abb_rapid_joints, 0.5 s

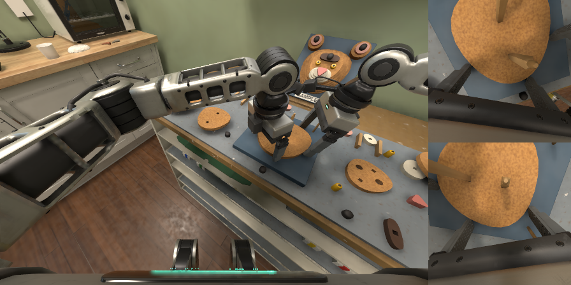R joints 107 69 -109 115 99 -77 -31, 399 -272 42, 5 16 -99, 96 -26 1, 105. L joints 80 -5 -78 86 75 -90 18, 383 -145 41, 7 -20 -98, -94 -34 0, 104. Torso joints 346. Base. Head 0 50. Camera 117 0 355, 64 0 -77, 0 -100 0
T_ROB_R: MoveAbsJ [107.4,69.1,-108.8,115.0,99.2,-76.5,-30.8], vmax, fine, tool0;
T_ROB_R: g_MoveTo 104.8;
T_ROB_L: MoveAbsJ [79.6,-4.7,-78.2,85.8,75.1,-90.0,17.7], vmax, fine, tool0;
T_ROB_L: g_MoveTo 104.4;
Set_torso [346.1];
Set_base [0.0,0.0,0.0];
Set_head [0.1,50.0];

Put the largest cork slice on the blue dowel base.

T_ROB_R: MoveAbsJ [108.2,70.6,-107.5,114.1,101.2,-78.3,-34.0], vmax, fine, tool0;
T_ROB_R: g_MoveTo 109.8;
T_ROB_L: MoveAbsJ [79.7,-2.6,-77.2,88.7,75.6,-90.2,17.9], vmax, fine, tool0;
T_ROB_L: g_MoveTo 110.0;
